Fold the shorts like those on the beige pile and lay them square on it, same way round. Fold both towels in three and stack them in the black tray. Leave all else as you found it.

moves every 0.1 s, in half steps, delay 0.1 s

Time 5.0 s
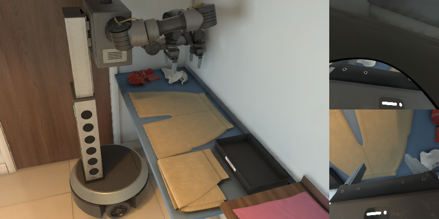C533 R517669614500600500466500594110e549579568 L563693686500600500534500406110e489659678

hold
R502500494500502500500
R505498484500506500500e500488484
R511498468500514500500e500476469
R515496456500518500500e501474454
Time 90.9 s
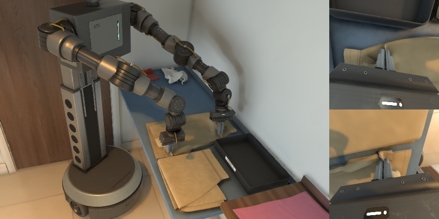C533 R516725500495599513406500465002e467621493 L585724537506596471402500479002e531633588

R494502498500500500510 L503500503500500500511
R493502497 L504500501
R494500498500500500507 L504500501500500500506
R494500498 L504500501
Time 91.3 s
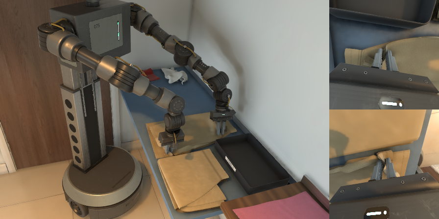C533 R515725500495599513406500465018e466621491 L586724537506596472402500479019e531633588

R493500499500500500507 L504500501500500500507e505498507
R493500499 L504502501e503500505
R494500498500500500506 L506502502500502500506e502502501
R493500497 L504502501
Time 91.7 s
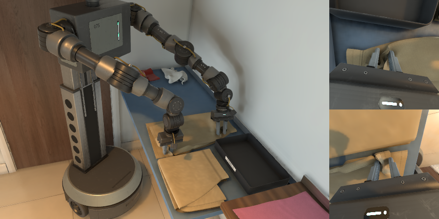C533 R514725499495599513406500465031e465620490 L587724537506596472402500479032e532633589

R493500497500500500507 L504500501500500500507
R493500497 L504500501
R493502499500500500507 L504500501500500500507
R493500499 L504500501
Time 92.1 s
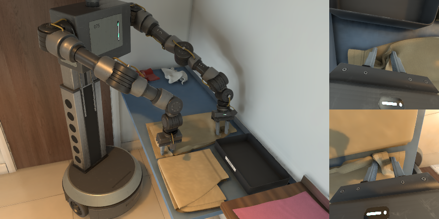C533 R513725498495599513406500465045e464620488 L588724538506596472402500479045e532634589

R493500499500500500506 L504500501500500500506
R493500497 L504500501e503498505
R493500497 L504500501e506496508
hold
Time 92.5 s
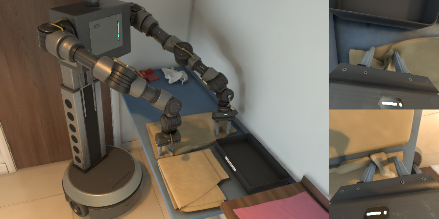C533 R511725498495599513406500465052e463620486 L589724538506596472402500479052e532634589

L502500501
R500500500 L502500501
hold
hold
R500494500 L500494503
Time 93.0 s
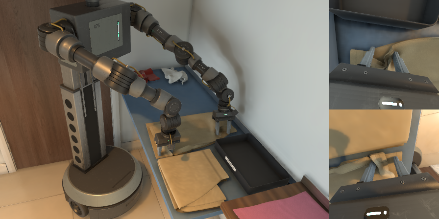C533 R511725498495599513406500465052e463620486 L589725538506596472402500479052e532634590

R500484500 L499486504
R499474502 L498476506
R500466503499502502500 L495466506
R500456503497502500500 L491458508
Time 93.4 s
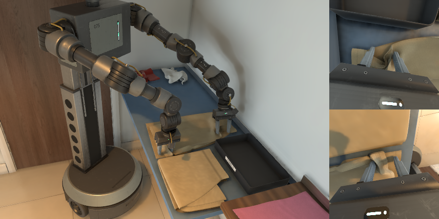C533 R511723498495599513406500465052e463618485 L589722539506596472402500479052e535630592

R501450506496500499500 L488452511
R501448508493500497500 L486452514500500500500
R503450513493500497500 L482454516
R503452515490500497500 L477456515
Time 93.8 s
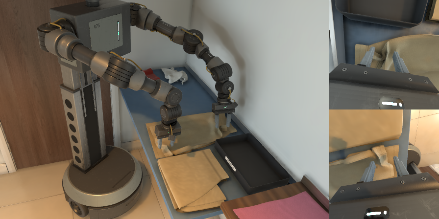C533 R511713499496599510406500466052e462611482 L587714541506596472402500479052e545621603

R503452518490500497500 L475458518
R504458521491500498500 L476464517
R505466519493500497500 L479472516
R503474515494500498500 L483480512
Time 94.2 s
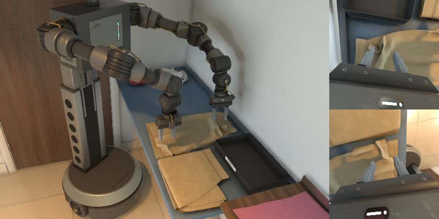C533 R512704502499600503406500466052e463603482 L582705544507596472402500479052e550615613

R502482510496500499500 L488486508
R501490506 L492492504
hold
L500500500
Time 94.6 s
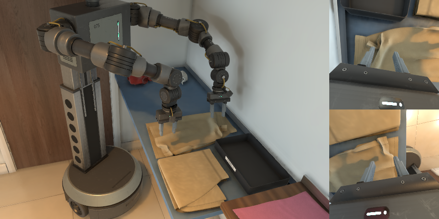C533 R513700505500600500406500466052e464600483 L580702546506596472402500479052e551612617

hold
hold
R502500501500504500500 L496498502501504498500
R503498505500510500503 L495498503501510498503
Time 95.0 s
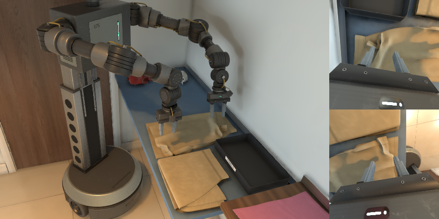C533 R512700505500600500406500466052e464600483 L580702546506596472402500479052e551612617

R505498509500518500500 L492496506504516498500
R508496512500524500500 L488496508506522499504
R510496516500530500500 L482492509507528498500
R512494517500534500503 L481492510510530498500
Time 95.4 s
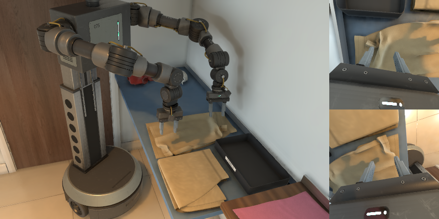C533 R514700506500600500403500477055e464601484 L578702547505596473401502489056e551611617

R512494520500538500500 L483492512511532496500
R513494519500538500500 L481492510510534498504
R512494517500538500500e510500516 L480492512510534498500
R513494519500538500504 L481492513510532498500
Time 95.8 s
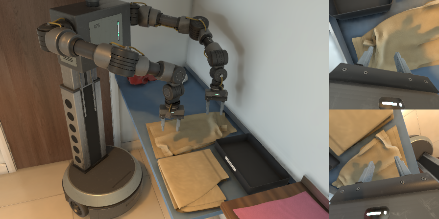C533 R516699510499600500400499501058e466603487 L575700549501598479401504511060e551608616

R513494519500538500500 L483490512510534498500
R513494519500538500500 L481492513510534498504
R513494519500538500500 L483492512510534498500
R512496520500536500504 L483492512510532498500
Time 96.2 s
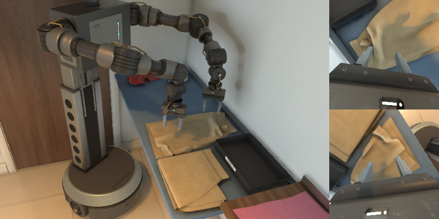C533 R519697513500600500404500527062e468604491 L571698551499599485406504534064e551604614

R512496517500536500500e510498519 L481492510510532498500
R512494517500538500500e512490520 L481492513509532495504
R513492519498538499500 L483490512509534495500
R510494519500536500503 L483492515510534498500
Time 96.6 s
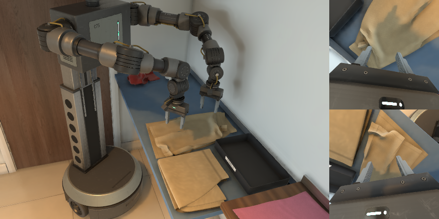C533 R521696517500600500414500551066e470603494 L568697554499600492416503554068e550601612

R512494517500532500500 L484492510508530499500
R510496513500528500500e505498517 L487494510507524498500
R507498511500522500500e507494513 L491496505507518498500
R505498507500516500500 L493496505504514498503
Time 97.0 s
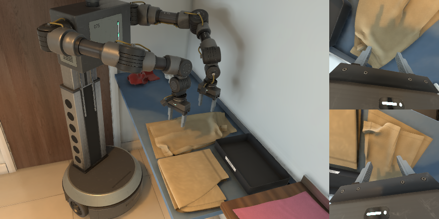C533 R524695520500600500428500569069e472604498 L565696556500600498429501571068e550598610

R502498504500508500500
hold
hold
R500500500
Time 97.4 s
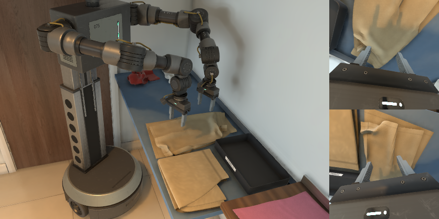C533 R524695521500600500433500575069e472603499 L564695557500600500434500575071e549597609

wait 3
B500500497
B500500488
B500500474
R498500496 L498498496 B500500460
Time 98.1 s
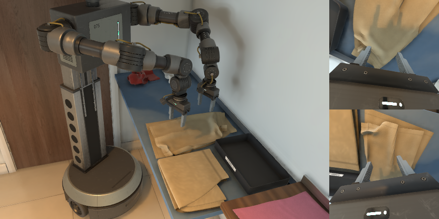C533 R523695520500600500434500575069e471603498 L563695555500600499435501576071e550597608

L497498495 B500500448
R497500495 L497498495 B500500439
B500500431
L498498499500502500500 B500500428
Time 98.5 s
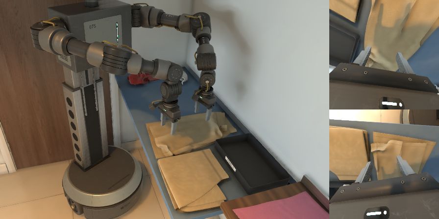C533 R510695504500600500446500584069e455603490 L555695532500600500446500584071e549597587

R497498500 B500500425
B500500426
L497500500 B500500428
B500500434
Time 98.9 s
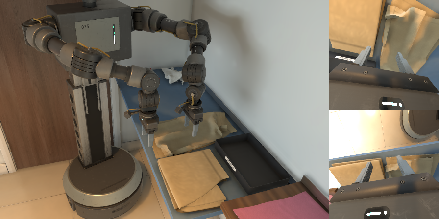C533 R486695484500600500466500594069e430603482 L536695501500600500467500594071e543597556

R502500501 B500500443
B500500453
L503500503 B500500466
R503500503 B500500479
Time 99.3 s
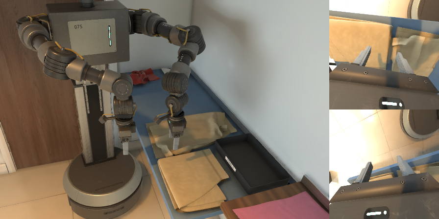C533 R465695472500600500483500599069e409603480 L516695480500600500484500599071e533597533

L505500504 B501500490
R505500504 L505500504500498500500 B508500487
B521499473
R499502494 L498502493 B534499456
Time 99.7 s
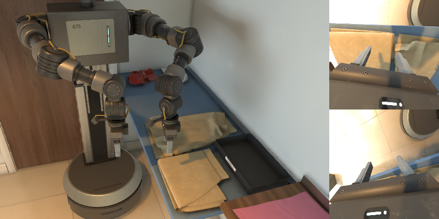C533 R459695469500600500488500599069e404604480 L511695475500600499489501599071e530597526

R493506484 B542498445
B546497438
L495500496 B544498441
B538498451
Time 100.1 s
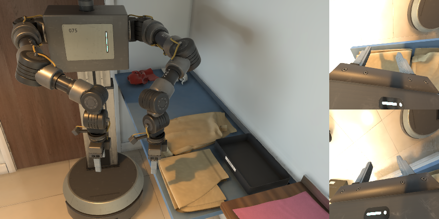C533 R442696445500600500504500600069e389603466 L495696443500600500504500600071e521597491

B527499463
R504496508 L502496507 B514499481
L505498507 B506500495
R505496507 B508500500
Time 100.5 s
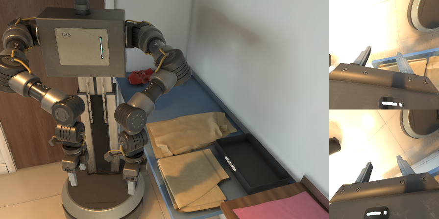C533 R427695430500600501515499599069e378603457 L480695422500600500515500599071e511597468

L503498505 B516500500
B524500500
B532500501
B539500501
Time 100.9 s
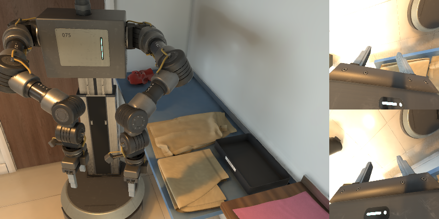C533 R429694426500600500515500599069e378603451 L481694418500600499516501599071e512597462

B545500500
B550500500
B555500500
B560500500
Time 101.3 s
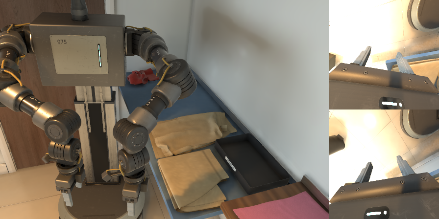C533 R430695406500600500515500599069e380603432 L482695398500600500516500599071e514597443

B563500500
B566500500
B567500500
B568500500
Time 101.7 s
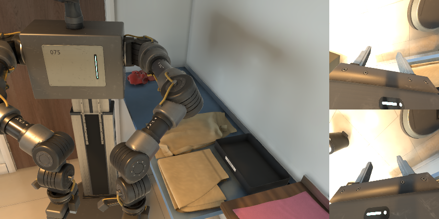C533 R432695379500600500515500599069e382603405 L484695371500600500516500599071e516597416

B567500500
B565500499
B562500499
B560500500
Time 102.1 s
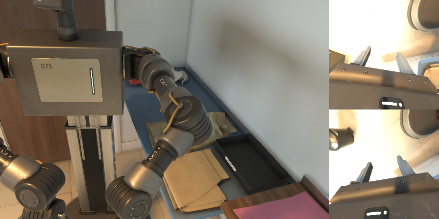C533 R434695350500600500515500599069e383603376 L486695342500600500516500599071e518597387

B555500500
B549500500
B543500500
B538500500
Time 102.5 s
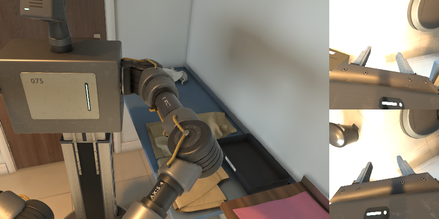C533 R435695326500600501515499599069e385603352 L487695318500600500516500599071e519597363

B531500500
B524500500
B515500500
B507500500
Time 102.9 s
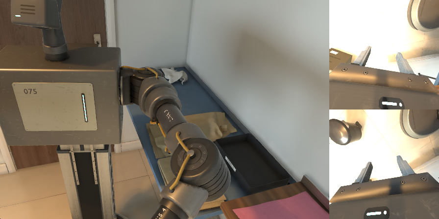C533 R436695312500600501515499599069e386603339 L488695304500600500516500599071e520597349

B502500501
B500500505
B499500511
B499500518
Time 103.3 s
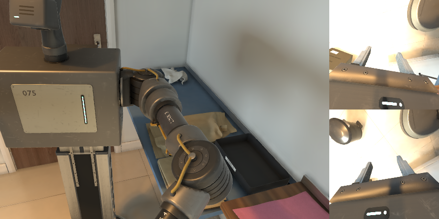C533 R437695311500600500515500599069e387603336 L489695303500600500515500599071e521597348

B500500524
R504500501 L504500501 B500500529
B500500534
B500500540
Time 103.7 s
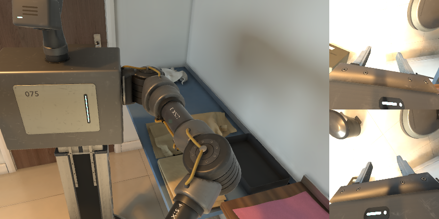C533 R447695312500600500508500600069e395603334 L499695308500600500508500600071e527597355

B500500545
L502500501 B500500549
B500500554
B500500558
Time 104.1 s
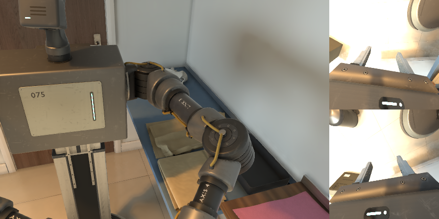C533 R465695316500600500495500600069e410603332 L518695319500600500495500600071e539597369

R500498503 B500500562
B500500566
B500500570
R502500501 B500500573
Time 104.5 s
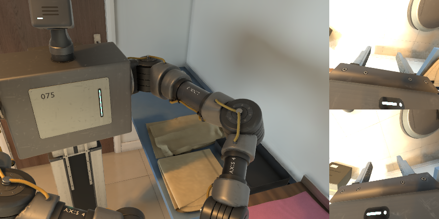C533 R489695326500600500476500597069e432603331 L540695339500600500477500597071e552597392

L500500503 B500500577
B500500578
L500498503 B500500581
B500500583
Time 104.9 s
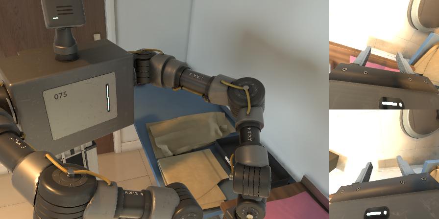C533 R515695344500600500455500589069e459604337 L562695368500600500455500590071e562597423

B500500585
B500500585
B500500586
B500500587
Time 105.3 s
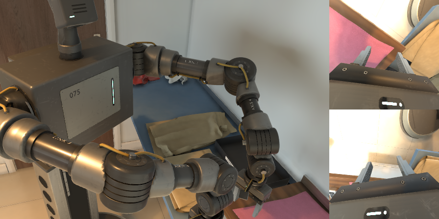C533 R539695371500600500434500575069e486604349 L578695406500600500434500576071e565597459

B500500587
B500500586
B500500586
B500500585
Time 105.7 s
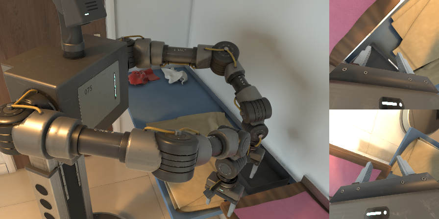C533 R555695403500600500417500556069e510604369 L585695447500600500417500556071e558597495

B500500583
B500500581
B500500579
B500500577
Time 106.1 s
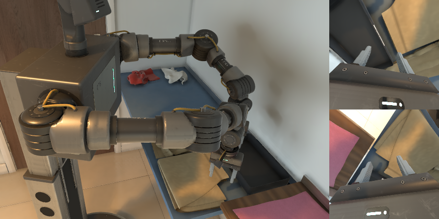C533 R563695437500600500406500533069e528604393 L580695487500600500406500534071e542597527

B500500574
B500500569
B500500565
B500500562
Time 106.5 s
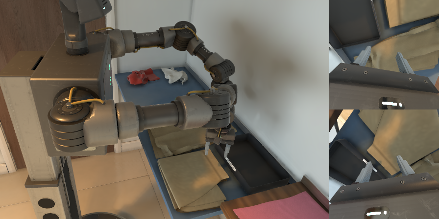C533 R562695469500600500401500512069e538604418 L568695521500600500401500512071e522597551

L500500497 B500500557
L501500498 B500500553
B500500549
R500500497 B500500544
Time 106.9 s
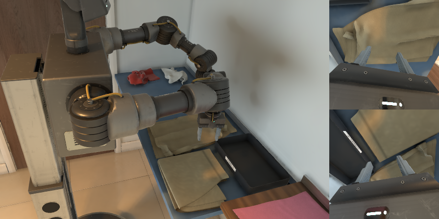C533 R557695493500600500400500494069e542604438 L553695545500600500400500494071e503597567

L500498497 B500500539
B500500534
R501498498 B500500529
L501500498 B500500522
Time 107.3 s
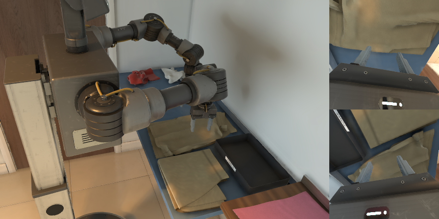C533 R550695508500600500402500482069e542604452 L541695560500600500402500482071e488597576

R501500498 B500500517
R503500497 L503500497 B500500511
B500500506
hold
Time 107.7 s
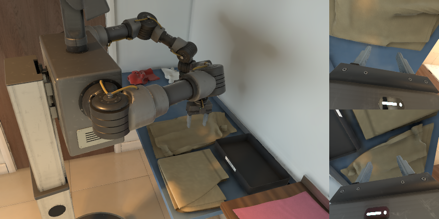C533 R547695515500600500403500476069e542603459 L535695566500600500403500477071e481597579

R498500499
hold
hold
hold
R493504497 L495504493
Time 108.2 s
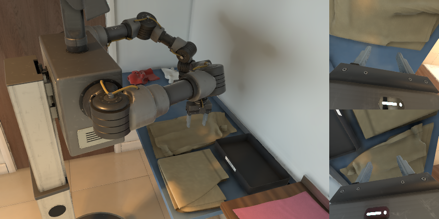C533 R547695515500600500403500476069e542603459 L534695567500600500403500476071e481597579

R485510493500500500495 L487510484497500500500
R476518488502500501500 L479518475496500499500
R467524486503500500490 L474522469494500498500
R460532483503500500500 L466530459491500498500
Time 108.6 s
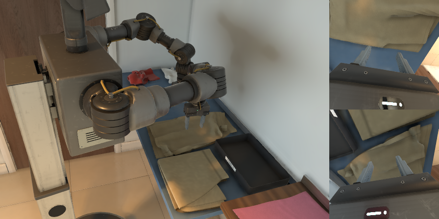C533 R544698514499600500403500476059e543605458 L532697563501600498403500476071e480598580

R454536481504500501494 L460534454490500497500
R450538480 L457536452490500497500
R450538480504500501495 L458536450490500497500
R451538478 L459536452490500500500
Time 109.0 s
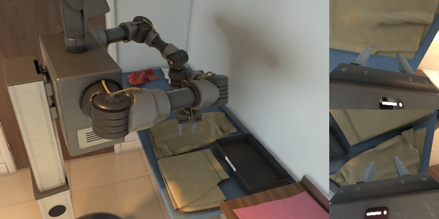C533 R534705510499600503403500476048e545610454 L524704554503600492403501476071e476604584

R451538478503498503494 L459536452490498500500
R450538480 L458536450488500498500e487528510
R452538479504500501496e498528493 L459534452490500497500e484528513
R457532480 L462532458491500498500e487532507
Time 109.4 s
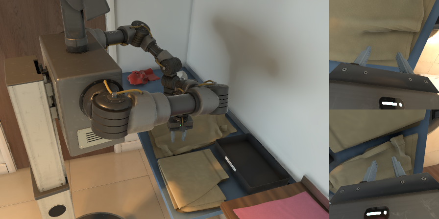C533 R525713506498600505403500475038e546617452 L516712545504599485403500476071e473610587

R463528483 L468526464493500499500e488528506
R472522487502500501500 L476520470494500498500e492520504
R479516491 L484514479496500499500e492516504
R489508494 L490508490e496508502
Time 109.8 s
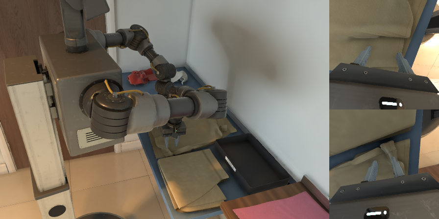C533 R518718503498600507403500476038e545622451 L510716538505598481403500476071e470615588

R494502498500500500497
R497500500500500500497
R500500500500500500497
R500500500500500500497 L500500500
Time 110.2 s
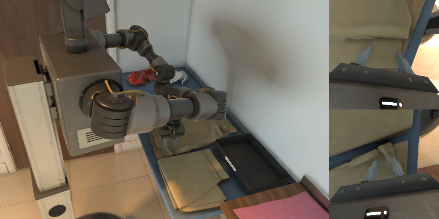C533 R517719502498600507403500476035e545623451 L509717537505598480403500476071e470616588

hold
R500500500
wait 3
R500502500 L500502500
R500504500 L500506500
R500506500 L498512499
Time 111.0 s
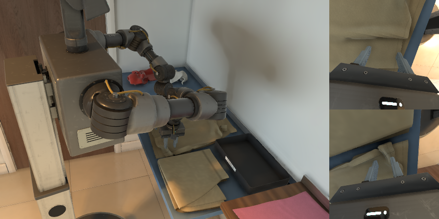C533 R517719503498600507403500476035e545623451 L509717537505598480403500476071e470616588

R500510500 L498516499
R501512498 L500518500
R501512498 L500518500
R501508498 L500514500
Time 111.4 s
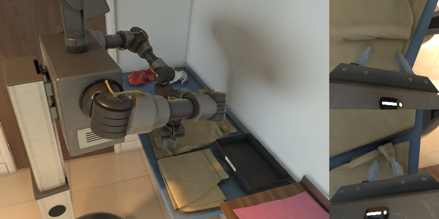C533 R517721503498600507403500476035e545624451 L509720537505598480403500476071e470618588

R498506499 L500508500
L500504500498498499500
hold
hold
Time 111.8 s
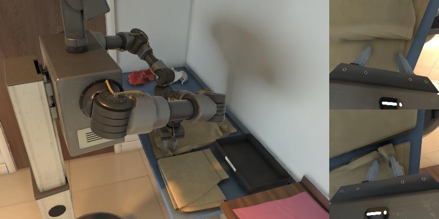C533 R517722502498600507403500476035e545625451 L509722537505598480403500476071e470620587

hold
hold
R500502500
R500504500
R500506500
